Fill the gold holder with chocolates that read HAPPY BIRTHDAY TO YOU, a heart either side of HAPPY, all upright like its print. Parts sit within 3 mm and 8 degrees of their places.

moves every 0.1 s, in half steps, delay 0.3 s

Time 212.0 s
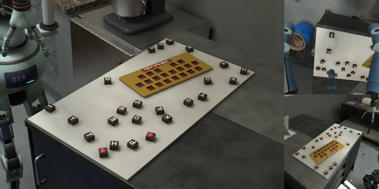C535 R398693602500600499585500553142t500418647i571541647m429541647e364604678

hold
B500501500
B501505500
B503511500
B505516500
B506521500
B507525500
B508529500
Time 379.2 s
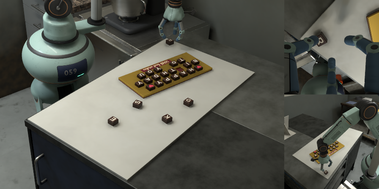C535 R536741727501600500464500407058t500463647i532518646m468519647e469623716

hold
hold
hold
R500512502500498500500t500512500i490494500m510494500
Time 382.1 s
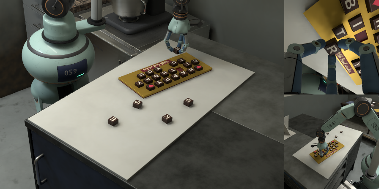C535 R540738686500600503460503408030t500478647i519511646m480512647e469625697

R501518484m505495498
R500508496
hold
hold
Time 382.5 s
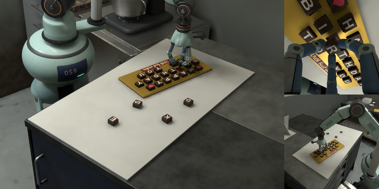C535 R542743670501600503458503409029t500478647i519511646m480512646e473631689

R500504502
R502510504500498500500
R502514502
R500516500
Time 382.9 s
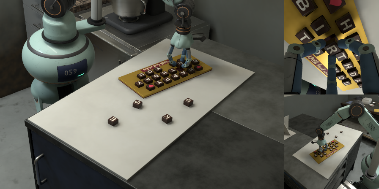C535 R542744669501600502458502409029t500478647i519511646m480512647e473631689

R500518500
R500514500
R500508500
hold
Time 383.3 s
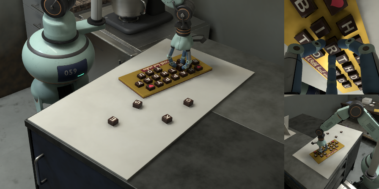C535 R542747670501600502459502409029t500478647i519511646m480512647e474632688

hold
Rt500503499i498499499m502497499
Rt500501500i499500500m500500501
Rt500498500i502501500m498501500
Rt500496500i503502500m497502500
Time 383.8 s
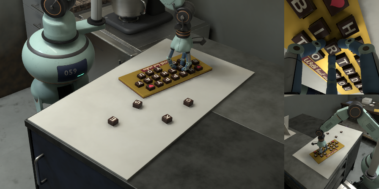C535 R542749670501600502459502409029t500478647i519511646m480512646e475633688

hold
Ri501501500
Rm497502501
hold
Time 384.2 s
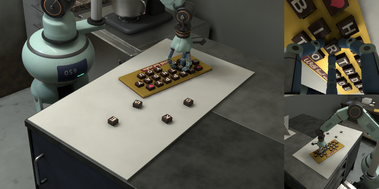C535 R542749670501600502459502409033t500476647i521512646m479513646e475633688

R500500502t500497500m497502501
R496498502m497503501
R496490502
R498476500t500497501m499501500
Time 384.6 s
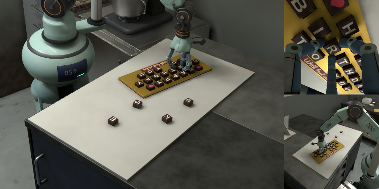C535 R542749670501600502459502409034t500475646i521513646m478513646e475633688

R500474500t500499500m501499500
R500486500t500501500i501500500
Rt500501500i501500501
hold
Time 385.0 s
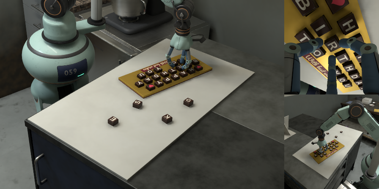C535 R541746670501600502459502409038t500472647i521513646m476515647e473632689

Ri501501501m500499500
R500494500t500488500i511507500m490505500
R500486500t500476500i521512500m479511500
R502468496t500476500i522512500m479512500
R503450490
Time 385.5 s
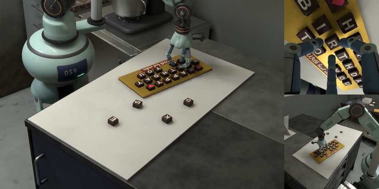C535 R541745670501600502459502409038t500473647i523513647m477514647e473631689

R506438477
R511432463498500500500
R514436455
R516444451498500502500
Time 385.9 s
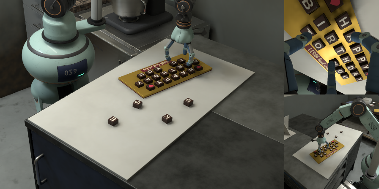C535 R542736669501600502459502409087t500448647i544525647m456525647e470628689

R514460453
R511480463
R506494475
R503500488
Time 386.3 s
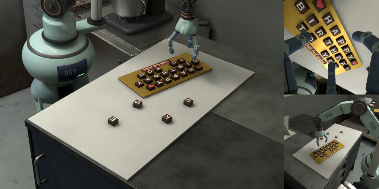C535 R545723659501600501459501409089t500447647i546526647m455526647e468627687

R502500496498500500500
hold
hold
hold
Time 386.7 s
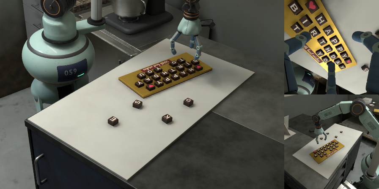C535 R546722654500600501459501409089t500447647i546526647m455526647e470629685

hold
hold
hold
hold
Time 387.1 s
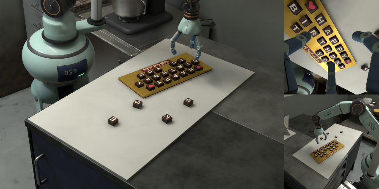C535 R546721654500600500459500409089t500447647i546526647m455526647e470629685

hold
hold
hold
hold
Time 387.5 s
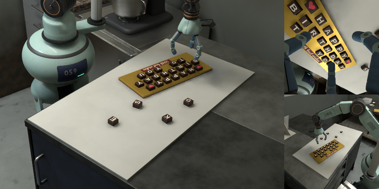C535 R546721654500600500459500409089t500447647i546526647m455526647e470629685

done
